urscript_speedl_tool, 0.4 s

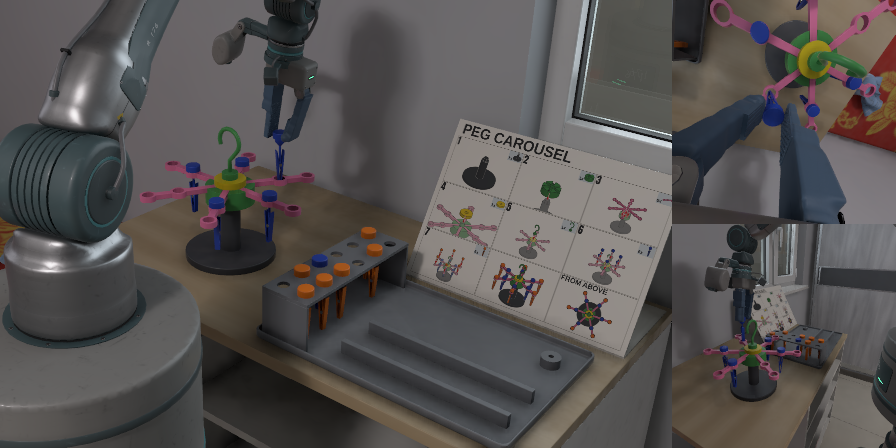R -93 599 1612, -13 99 8, -85 -15 51, 25. Base. Camera 835, 2 44 90, 100 -3 0

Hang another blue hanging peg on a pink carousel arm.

speedl(in_tool([-0.001, -0.022, 0.145, 0.00, 0.00, 0.00]), a=5)
rq_move(188)
set_base([0.000, 0.000, 0.000])
